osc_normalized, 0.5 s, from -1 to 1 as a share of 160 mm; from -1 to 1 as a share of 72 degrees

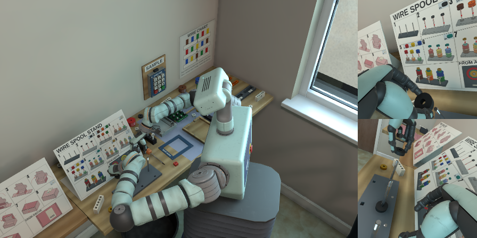R 449 -85 116, -18 26 -95, 80 60 1, 27, tips 13 12 104, 13 66 106, 6 37 62. L 488 89 146, 7 -30 -95, -98 -22 0, 15, tips 12 -20 105, 13 -58 105, 5 -37 54. Base. Camera -47 1045 1441, 19 -72 -67, -97 -25 0

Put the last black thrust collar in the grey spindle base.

[0.036, -0.467, -0.039, 0.001, 0.002, -0.276, 0.34, 0.000, 0.000, 0.000, 0.000, 0.000, 0.000, 0.000, 0.000, 0.000, -0.017, -0.053, -0.077, 0.003, 0.001, -0.032, 1.00, 0.000, 0.000, 0.000, 0.000, 0.000, 0.000, 0.000, 0.000, 0.000, 0.000, 0.000, 0.000]
